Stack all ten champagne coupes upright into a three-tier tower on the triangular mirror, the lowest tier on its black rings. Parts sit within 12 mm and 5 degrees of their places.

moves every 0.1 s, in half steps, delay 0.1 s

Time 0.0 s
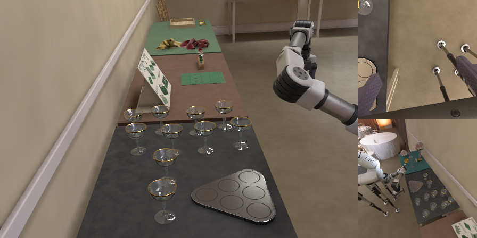C525 R612633584500600500593500536110e580597502

hold
R500496500
R500484500e500484500
R500470500e500468500
R500456500e500458500
R500448500e502454502
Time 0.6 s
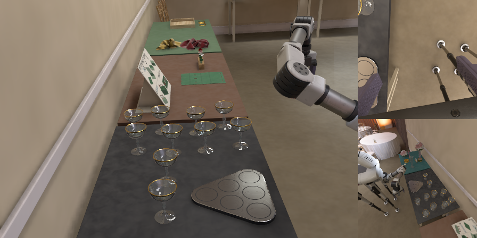C525 R612629584500600500593500536110e580594502

R500448500e502454502
R500456500e500456500
R500458500e500456500
R500458500e500456500
R500458500e500458500
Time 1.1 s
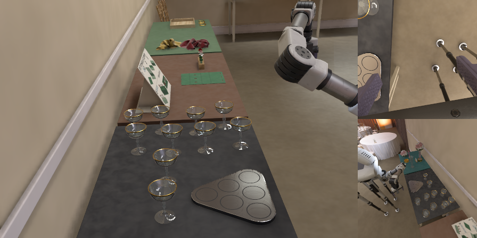C525 R612616584500600500593500536110e581581502

R500460500e500460500
R500462500e500460500
R500466500e498462500
R500478500e496472499
hold
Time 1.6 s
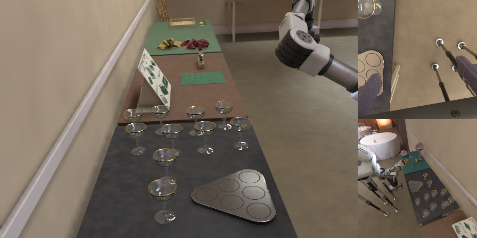C525 R612605584500600500593500536110e581570502

hold
hold
hold
hold
R472504514504494501500
R440512528509486504500
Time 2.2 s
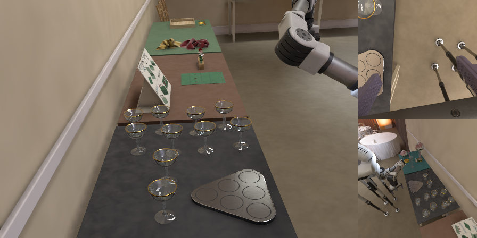C525 R612605584500600500593500536110e580569502

R416528537511482506500
R408542541514478507500
R406556541514478507500
R410564540514478507500
R416574537514476509500
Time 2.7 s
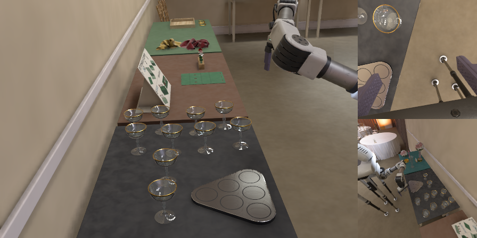C525 R589616595494599511585500552110e577576501

R419578535515476511500
R425582533513478512500
R427584533513478512500
R431586532513478512500
R438584527513478512500
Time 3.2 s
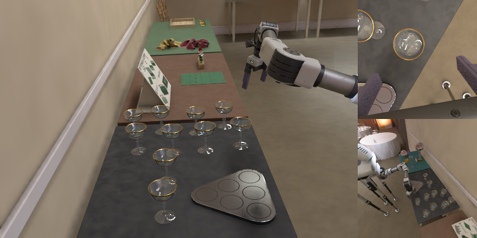C525 R568637604481596519572500569110e573585502

R449568522510482510500
R462550516507488507500
R482526510503494505500
R495510503
hold
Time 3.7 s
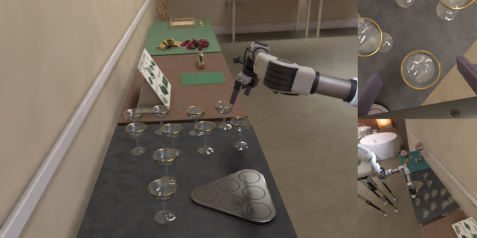C525 R558651608472593522563500577110e572591505

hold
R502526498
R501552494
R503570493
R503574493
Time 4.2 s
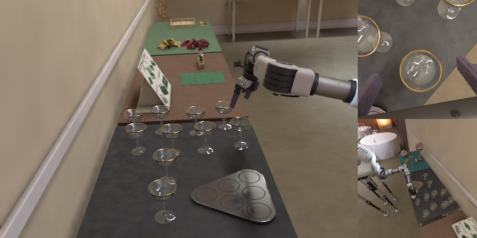C525 R558656607472593522563501577110e572593504

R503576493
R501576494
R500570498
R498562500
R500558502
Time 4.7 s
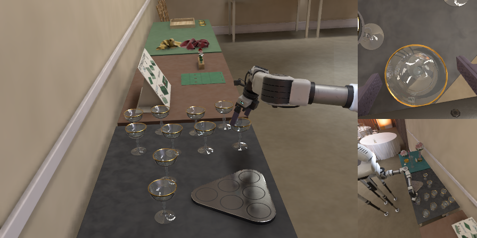C525 R558675606471593522563501577110e570602504

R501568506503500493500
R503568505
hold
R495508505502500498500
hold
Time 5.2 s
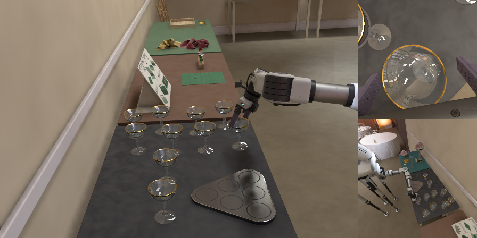C525 R557677605464592517562510578110e571602508

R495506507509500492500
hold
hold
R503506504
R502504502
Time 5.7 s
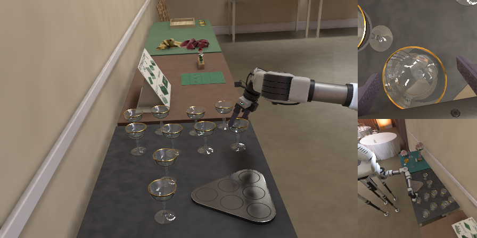C525 R556677605464592516562511578110e571601508

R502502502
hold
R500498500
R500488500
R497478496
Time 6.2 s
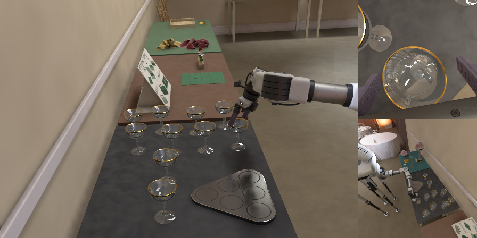C525 R556676605465592517562509578110e571601507

R492486489
R487504486
R490522492
R495530497
R500532500
